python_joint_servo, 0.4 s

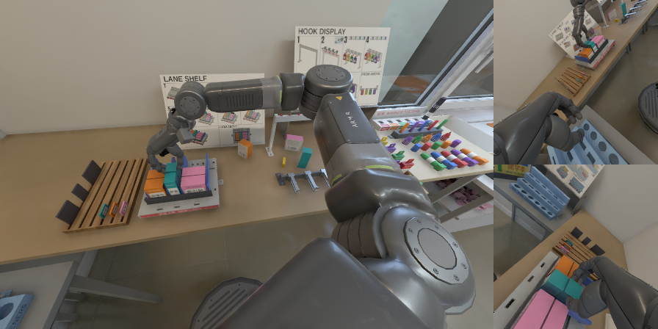R joints 104 40 -100 101 103 -49 -8, 482 -65 131, -1 -1 -100, 41 91 -1, 26, tips 15 26 124, 24 67 125, 6 67 125, -10 42 56, -22 42 51. L joints 78 107 -58 119 122 -71 -32, 305 400 207, 0 -1 -100, -70 71 0, 16, tips 14 -31 124, 24 -62 125, 6 -62 125, -10 -40 66, -22 -39 60. Torso joints 273. Base. Head -36 45. Camera 85 -46 512, 54 -42 -74, -58 -81 3
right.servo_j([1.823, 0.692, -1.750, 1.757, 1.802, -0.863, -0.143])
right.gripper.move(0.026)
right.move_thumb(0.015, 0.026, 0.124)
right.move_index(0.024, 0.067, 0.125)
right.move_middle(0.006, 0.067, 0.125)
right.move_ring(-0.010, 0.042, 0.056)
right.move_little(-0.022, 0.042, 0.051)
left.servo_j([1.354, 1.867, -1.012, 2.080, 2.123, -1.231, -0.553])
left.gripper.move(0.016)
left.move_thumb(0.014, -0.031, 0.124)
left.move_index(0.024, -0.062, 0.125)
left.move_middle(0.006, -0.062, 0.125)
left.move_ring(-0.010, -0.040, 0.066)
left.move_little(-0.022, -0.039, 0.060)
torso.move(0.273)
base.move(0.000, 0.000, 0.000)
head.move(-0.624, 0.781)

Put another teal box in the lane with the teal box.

right.servo_j([1.815, 0.692, -1.752, 1.758, 1.793, -0.856, -0.140])
right.gripper.move(0.029)
right.move_thumb(0.014, 0.024, 0.124)
right.move_index(0.024, 0.068, 0.125)
right.move_middle(0.006, 0.068, 0.125)
right.move_ring(-0.010, 0.041, 0.056)
left.servo_j([1.354, 1.867, -1.013, 2.080, 2.124, -1.231, -0.554])
left.move_thumb(0.015, -0.032, 0.124)
left.move_ring(-0.010, -0.040, 0.065)
left.move_little(-0.021, -0.039, 0.060)
